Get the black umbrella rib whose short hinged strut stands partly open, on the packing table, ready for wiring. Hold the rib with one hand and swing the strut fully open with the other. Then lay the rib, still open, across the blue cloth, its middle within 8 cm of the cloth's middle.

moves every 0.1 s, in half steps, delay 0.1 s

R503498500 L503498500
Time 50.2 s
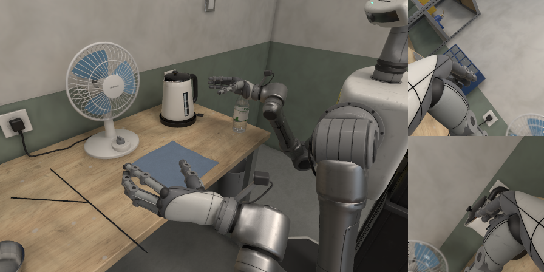C531 R513580480404501473473501596104t509490633i525612635m507613635r489613631e614654471 L482578346442494581579519558104t509510633i525388635m506387635r489387631e582656322

R503496500 L503494500
R503488500e500490500 L503488500e500490500
R503478500e502478499 L503478500e501478502
R503468500e502470499 L503468500e502468503
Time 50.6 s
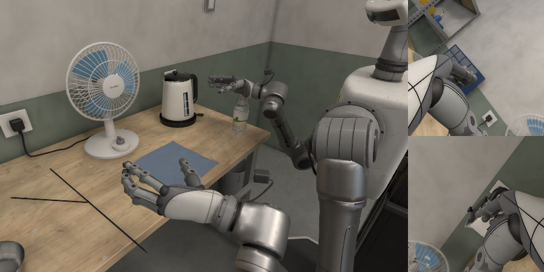C531 R513578480404501473473501596104t509490633i525612635m507613635r489613631e614653471 L481576346442494581579519558104t509510633i525388635m506387635r489387631e582655322

R503462500e500462500 L504460499e500462500
R503452500e496458501 L503452500e495458496
R503444500e490452503 L503444500e487456489
R503450500e494456502 L503448500e492456496
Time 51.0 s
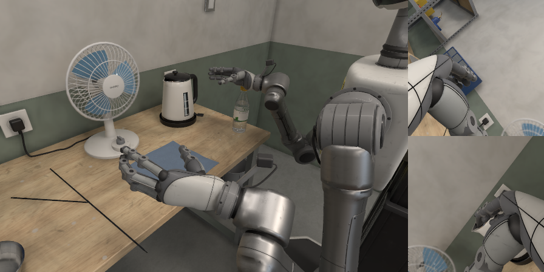C531 R513569480404501473473501596104t509490633i525612635m507613635r489613631e614645471 L482567346442494581579519558104t509510633i525388635m506387635r489387631e582647321

R504454499e497458500 L503454500e497458500
R504458499e502460499 L503458500e501460502
R503458500e500460500 L504458499e501460502
R503456500e498458501 L503456500e498460501
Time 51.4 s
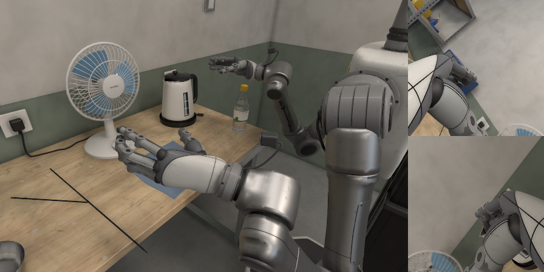C531 R513560480404501473473501596104t509490633i525612635m507613635r489613631e613636471 L482557346442494581579519558104t509510633i525388635m506387635r489387631e581638321

R503458500e500458500 L503458500e501460502
R503458500e500458500 L503456500e500458500
R503456500e500458500 L504454499e497458500
R503456500e502458499 L503456500e501458502
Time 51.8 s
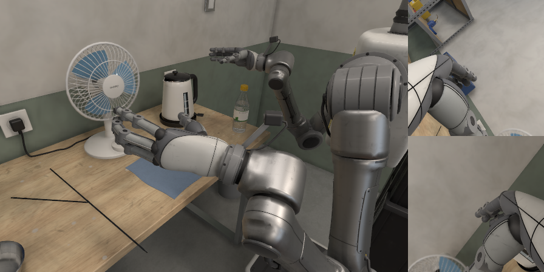C531 R513551480404501473473501596104t509490633i525612635m507613635r489613631e613627471 L482548346442494581579519558104t509510633i525388635m506387635r489387631e581629321

R503458500e502458499 L503458500e502458503
R504456499e500458500 L503456500e501458502
R504456499e500458500 L503456500e501458502
R503454500e500458500 L503454500e498458501
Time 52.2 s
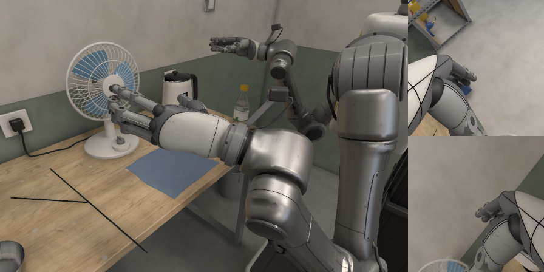C531 R513541480404501473473501596104t509490633i525612635m507613635r489613631e613617471 L481539346442494581579519558104t509510633i525388635m506387635r489387631e581620321

R503454500e500458500 L506454501e498458501
R503456500e500458500 L506456501e500458500
R503458500e500458500 L503456500e500458500
R504456502e500458500 L503456500e498458501
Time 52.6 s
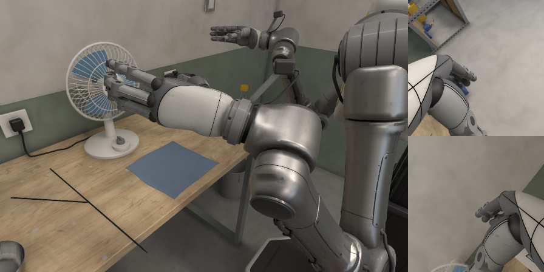C531 R513532480404501473473501596104t509490633i525612635m507613635r489613631e613608471 L482530346442494581579519558104t509510633i525388635m506387635r489387631e581610321

R506458501e502460499 L503458500e501460502
R504464499e506462498 L504464499e506462505
R503474500e512468499 L504472499e511466512
R503484500e509480499 L503482500e506480508
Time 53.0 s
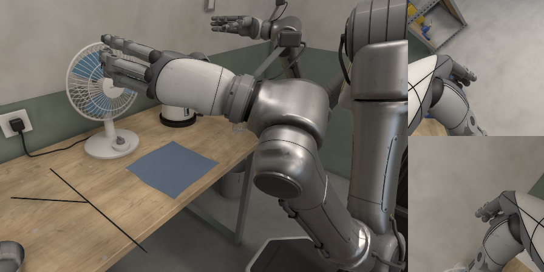C531 R513524480404501473473501596104t509490633i525612635m507613635r489613631e613599471 L482521346442494581579519558104t509510633i525388635m506387635r489387631e581601321

hold
hold
hold
hold
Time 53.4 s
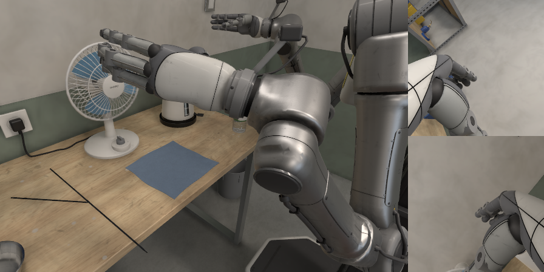C531 R513523480404501473473501596104t509490633i525612635m507613635r489613631e615597471 L481520346442494581579519558104t509510633i525388635m506387635r489387631e582599322

L506496501
hold
Li498500500m499510500r500504501
Li495500500m499537491r499525499
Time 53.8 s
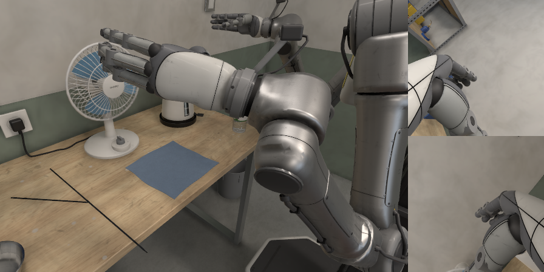C531 R513523480404501473473501596104t509490633i525612635m507613635r489613631e614597471 L482520346442494581579519558104t509510633i525388635m506388635r489387631e582599322

Li493500500m499558467r499561478
Li494500500m501550450r500562450
Lr502537445
Lm501506483r502509464
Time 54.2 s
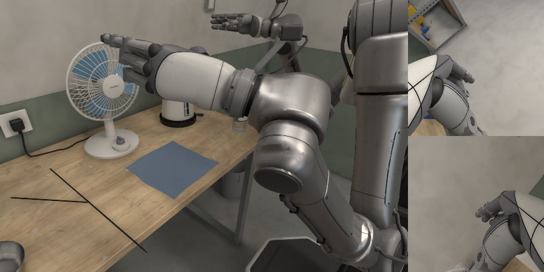C531 R513523480404501473473501596104t509490633i525612635m507613635r489613631e614597471 L482520346442494581579519558074t509510633i518388635m506450594r488454595e582599322

Lm501502493
Lm500500495r500500496
hold
hold
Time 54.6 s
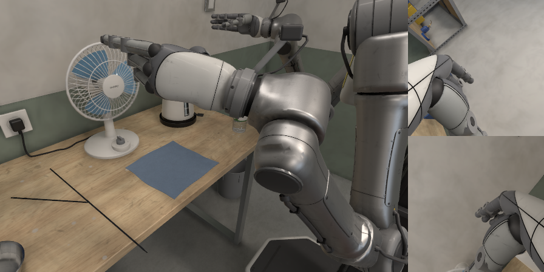C531 R513523480404501473473501596104t509490633i525612635m507613635r489613631e614597471 L482520346442494581579519558073t509510633i517388634m507453581r489457572e582599322

hold
R505500496504498499500e503498518 L495508504498498497500t501495501i500508501
R505504489509498496500e509494536 L487522509491498491500t501491501i499511501
R504510485519496492500e512488558 L475536516485496483500t502489501i500513501
R504514478523494488500e512480575 L464550521482492479500t502490500i500511499
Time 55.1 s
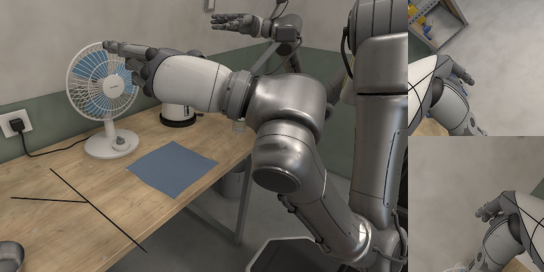C531 R513523478404504473473498596104t509490633i525612635m507613635r489613631e615596475 L480523347441498581579519558065t509505634i517396635m506453580r489457572e582599322

R506516474527492486500e510476582 L459560525480492475500t502491499i500511496
R504518472529492486500e505476565 L456562527478492474500t502491496i500510492
R503518470529492486500e501480546 L454562526477490472500t502491493i500509490
R505518469531492485500e497482534 L453562524477490472500t502490490i500509492
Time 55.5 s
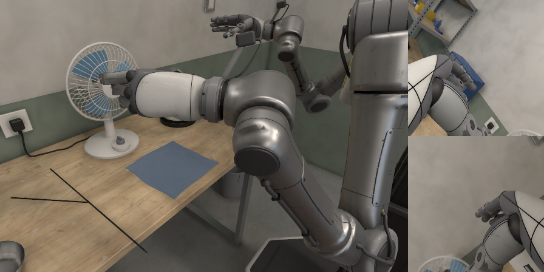C531 R514528473406519471467483593104t509490633i525612635m507613635r489613631e617592489 L470537352438519576579513560044t512492633i516411631m506453580r489457572e575599322

R505518469530490483500e496490518 L453562524474492472500t502490492i500509496
R505518469528490484500 L454562528474492472500t502490495i501510499
R504518468529492486500 L454562528477492472500t502492498i501505500
R503518470531492485500 L453562527477490472500i501505500e438498523
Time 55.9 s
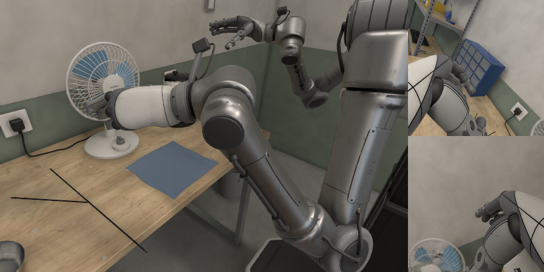C531 R514533466411536471459467585104t509490633i525612635m507613635r489613631e616589494 L459552357440544567577508563025t515479623i517423623m506453580r489457572e564599324

R503518470530492483500 L451562528476490473500t500496500i500504500e436496527
R503518470528492484500 L452562530477492472500t501496500e435486505
R504516472525492487500 L460552527481494477500i500502500e429444416
R504512475522494489500 L466544522483494480500t500499500i500502500e420402358
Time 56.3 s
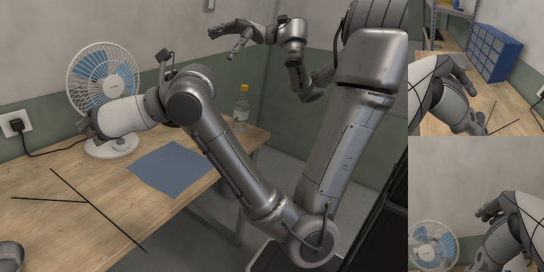C531 R514538460418551477450454574104t509490633i525612635m507613635r489613631e613585498 L448567363447566554574503567016t516473622i518428624m507453580r489457572e551597327

R504510475520494490500 L469544515483494480500t500494498i501508497m500500498r500500498e412390379
R504514472523492488500 L462552520481494477500t500499500i500501500m500501500r501500500e401398431
R503520473527492486500 L454562528478494474500t500499500m500500501e395416477
R502520472528492484500 L451564531477492472500r500500501e395428509
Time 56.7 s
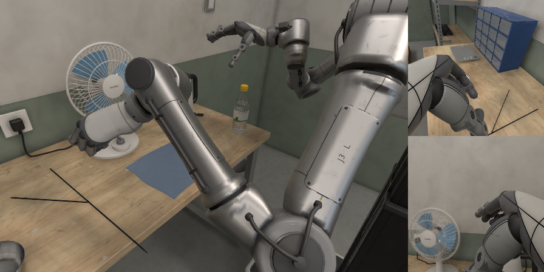C531 R515542454423562483443446562104t509490633i525612635m507613635r489613631e609582501 L440579367456579542571501571009t517468621i518433622m507453579r489457570e533577304

R502520469530492483500 L451562531477492472500i500498500e398430527
R504518465531492485500 L451562528478492474500i500499500e402432539
R504518465529492486500 L451564528478492474500e408440554
R505520466528492484500 L451564528477494472500e414448572
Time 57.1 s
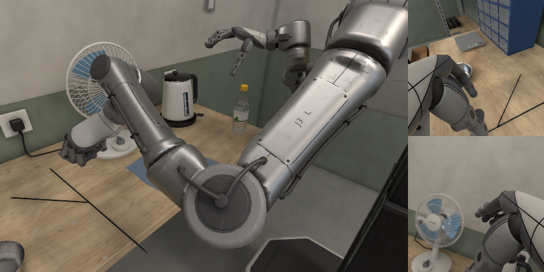C531 R515547448431573494434441546104t509490633i525612635m507613635r489613631e601577502 L429595373471592525566500575012t516469622i518429623m507453581r489457571e511562309

R504520468528492484500 L450562529480494472500e422456586
R503520470528492484500e455462503 L451562528481492474500e433464595
R503518470525494487500e457462502 L456558527481494477500e442472601
R504512478519494489500 L469542522485496483500e459478584
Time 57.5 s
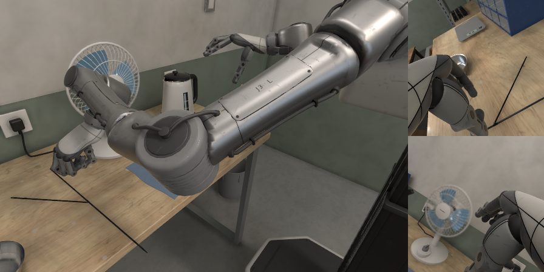C531 R515552441440580507425441529104t509490633i525612635m507613635r489613631e593571501 L418610378490599508561499579012t516469622i518429624m507453581r489457571e494552326

R504506485513496493500 L482524516490498490500e473484564
R506502491506498495500 L494510509496498495500e485492538
hold
hold
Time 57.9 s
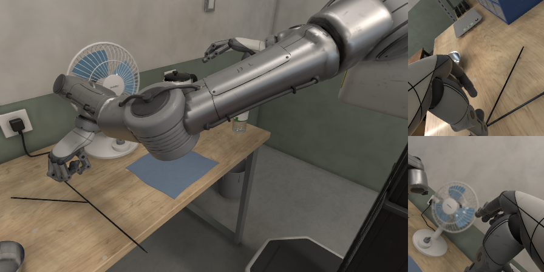C531 R515555438444582515421442521104t509490633i525612635m507613635r489613631e588567500 L412618380500600500558500581012t516469622i518429624m507453581r489457571e488548339

L504498502500502500500
hold
hold
hold
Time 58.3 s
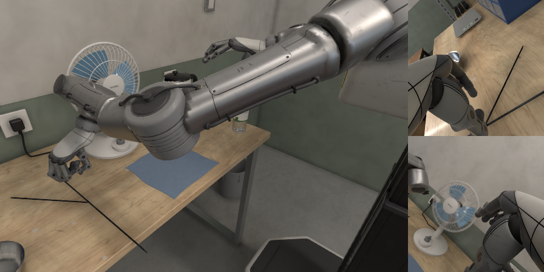C531 R515555438445582515421443521104t509490633i525612635m507613635r489613631e588567500 L413618381500600500559500581012t516469622i518429624m507453581r489457571e488548339

hold
R504496499 L504496499
R506496501 L504494499
hold
R504498499
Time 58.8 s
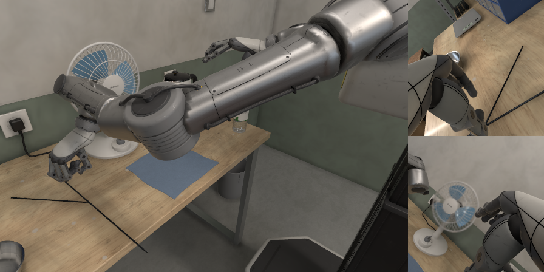C531 R516555438445582514421443521104t509490633i525612635m507613635r489613631e588567500 L413617381500600500559500581012t516469622i518429624m507453581r489457571e488548339

hold
hold
L502510503e497498512
L502526506e494496522
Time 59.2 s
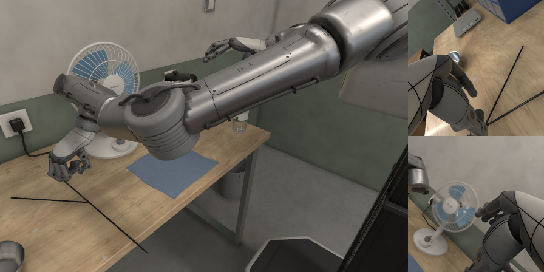C531 R516555438445582514421443521104t509490633i525612635m507613635r489613631e588567500 L413618381500600500559500581012t516469622i518429624m507453581r489457571e488548339

L500542510e491496531
L499552513e492500540
L499552513e493504542
L500546507e495504538
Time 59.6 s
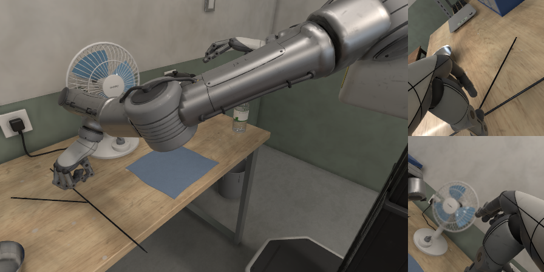C531 R516554438445582514421443521104t509490633i525612635m507613635r489613631e588567500 L412628383500600500559500581012t516469622i518429624m507453581r489457571e486547344

L501536504e497506534
L502526503e502508526
L503518500e501508519
L504516499
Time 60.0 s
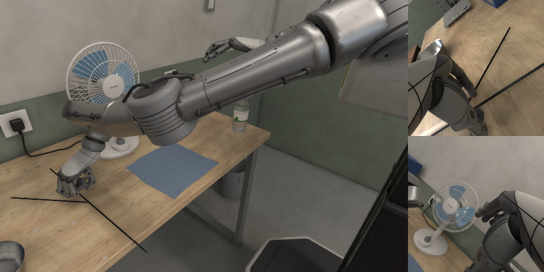C531 R516554438445582514421443521104t509490633i525612635m507613635r489613631e588567500 L412636384500600500559500581012t516469622i518429624m507453581r489457571e486548350

L503508500
hold
hold
hold
L504502499
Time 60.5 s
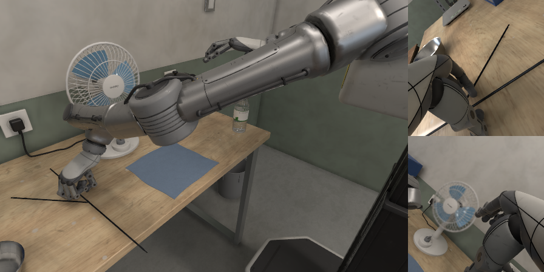C531 R516554438445582514421443521104t509490633i525612635m507613635r489613631e588567500 L412638384500600500559500581012t516469622i518430623m507453581r489457571e486549351

L503504500t500497500i500502500m500500499r500500499
L503504500t501494499i501506499m500500497r500500497
Lt501490497i502510497m500500496
Lt501490497i502510496r500500497
Lt500491498i501508498m500500497r500500497
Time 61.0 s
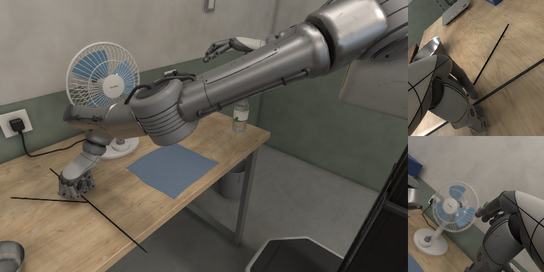C531 R516555438445582514421443521104t509490633i525612635m507613635r489613631e588568500 L412639384500600500559500581001t518462620i520437620m507453577r489457569e486549352

Lt500494499i500505499m500500497r500500497
Lt499495500i500504500m500500497r500500497
Lt500495499i501505499m500500497r500499497
Lt500494499m500500497r500499497
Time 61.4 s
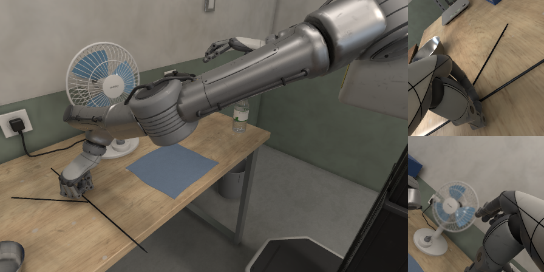C531 R516554438445582514421443521104t509490633i525612635m507613635r489613631e588568500 L412639384500600500559500581000t519457620i520442620m507453573r489456565e486550352

Lt500493498i501506498m500500497r500499497
Lt500493498i501507498m500500497
Lt500493498m500499497r500499498
Lt500492497
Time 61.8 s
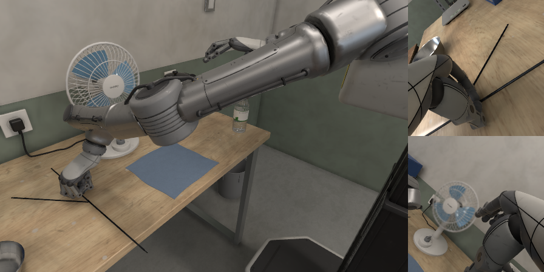C531 R516554438445582514421443521104t509490633i525612635m507613635r489613631e588567500 L412639384500600500559500581000t519457621i520442621m507453569r489455561e486549352

Lt500491497i501507497m500499499r500498499
Lt501491497i501508497
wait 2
L504502499
L504500499
L504494499
L504486499
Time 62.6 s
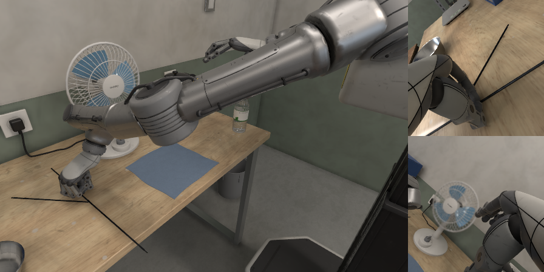C531 R516554438445582514421443521104t509490633i525612635m507613635r489613631e588567500 L412638384500600500559500581000t519457621i520443622m507452568r489453560e486549351

L508474497498500501500t501489496i502509496
L513464493495500504500
L521454488494500505500t501489496i501510495
L527448483490500507500t501490496i500511494
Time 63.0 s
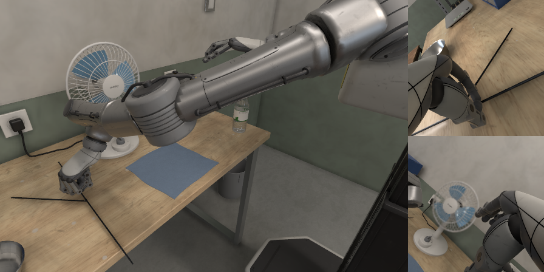C531 R516554438445582514421443521104t509490633i525612635m507613635r489613631e588568500 L413634383499600498559502581000t519456622i522443623m507452568r489453560e485547348

L529448482490500507500
L527452483490500507500
L522460486491500504500
L516472491494500502500t501490496i503512493
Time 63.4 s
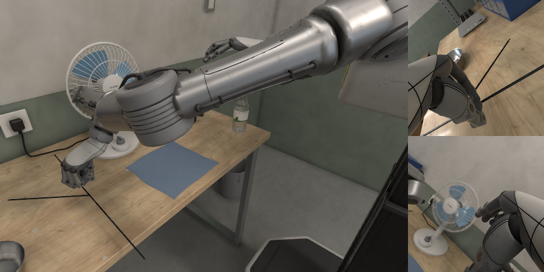C531 R516554438445582514421443521104t509490633i525612635m507613635r489613631e588568500 L418624379493599492559511580000t519456622i519442624m507452568r489453560e485541339

L509484496
hold
Lt501490496i497512492
hold
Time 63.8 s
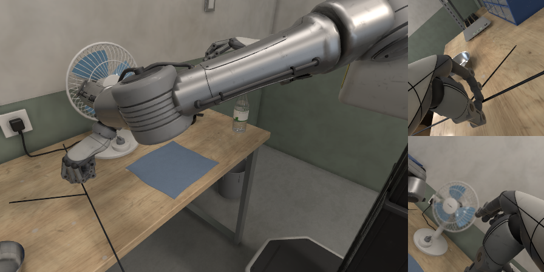C531 R516554438445582514421443521104t509490633i525612635m507613635r489613631e588568500 L420620377492599489559514580000t519455621i526444624m507452568r489453560e485539337

hold
L503498500498500501500
hold
L503498500500500500500
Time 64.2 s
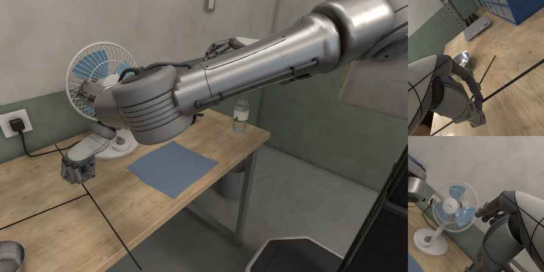C531 R516554438445582514421443521104t509490633i525612635m507613635r489613631e588567500 L420620377492599489559514580000t519455621i525443624m507452568r489453560e485539337

L503506500503500498500
L503518500505500496500t503490496i498513491
L500532500508500494500
L500540500510500493500t503490496
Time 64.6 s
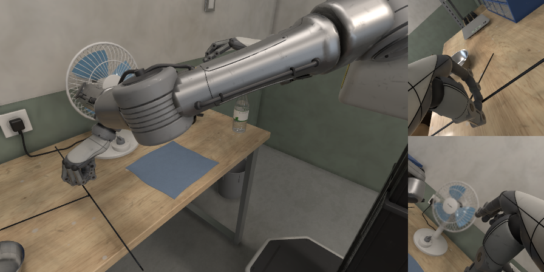C531 R516554438445582514421443521104t509490633i525612635m507613635r489613631e588568500 L420622378493599490559512580000t519455621i523443624m507452568r489453560e485540337

L502542499513500493500t501490496i502510495
L500540500511500495500t501490496
L502532499508500497500t501490496
L503526500503500498500t501490496
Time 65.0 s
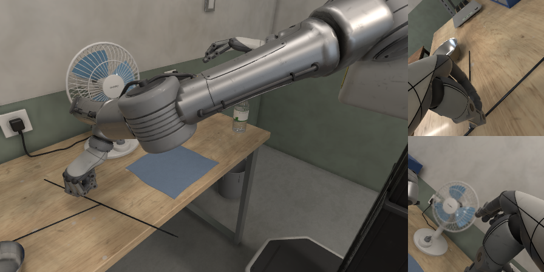C531 R516554438445582514421443521104t509490633i525612635m507613635r489613631e588568500 L419632378499600498559502581000t519454621i520444623m507452568r489453560e486545339

L502520499t501490496
L503514500t501490496
L504506499t500496499i501505498m500499498r500499498
Lt500499500i500501499
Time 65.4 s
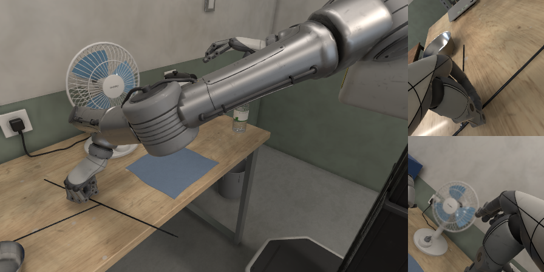C531 R516554438445582514421443521104t509490633i525612635m507613635r489613631e588568500 L419637378500600499559500581000t519454621i520444623m507452568r489453560e487547340

Lt499503500i500498499m500500501r500501501
Lt498508500i499493500m500502508r500502505
Lt498511501i499490501m500502509r500502509
Lt498510501i499491501m500501507r500502506
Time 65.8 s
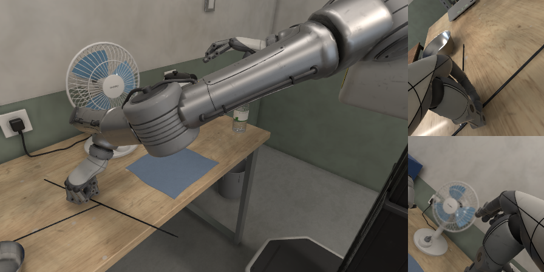C531 R516554438445582514421443521104t509490633i525612635m507613635r489613631e588568500 L419638377500600499559500581000t518458621i519441623m507452569r489454561e487547340

Lt498508501r500501506
L503496500t499506501m500500502r500501505
L503484500t499507501i499496500m500500502r500501504
L504468499t499503500m500500502
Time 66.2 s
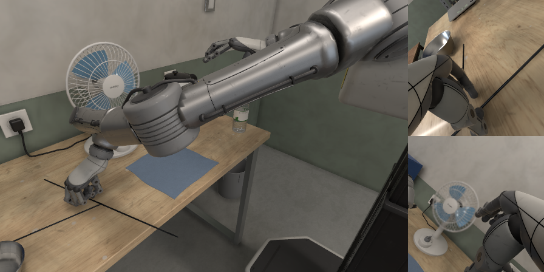C531 R516555438445582514421443521104t509490633i525612635m507613635r489613631e588568500 L419638378500600500559500581009t517468622i518432624m507453576r489456570e487547340

L511456492t500501500m500500502
L517450485t500498500m500500502
L521458482i500501500m500500502
L518468484
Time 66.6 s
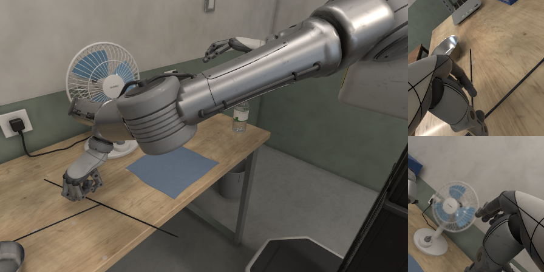C531 R516555438445582514421443521104t509490633i525612635m507613635r489613631e588568500 L421630376499600499559501581014t516471622i518428624m507453579r489457572e486543335

L513482491
hold
L503498500
hold
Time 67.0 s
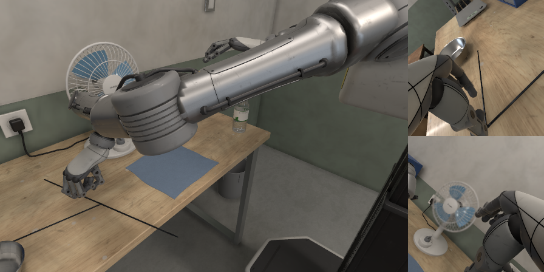C531 R516554438445582514421443521104t509490633i525612635m507613635r489613631e588568500 L423626374500600500559501581012t516470623i518429624m507453580r489457572e487540331

hold
Lt499503503i500496504m499500505r500500501
Lt497513510i498482511m499496522r500502514
Lt494528512i504469511m498473545r499492539
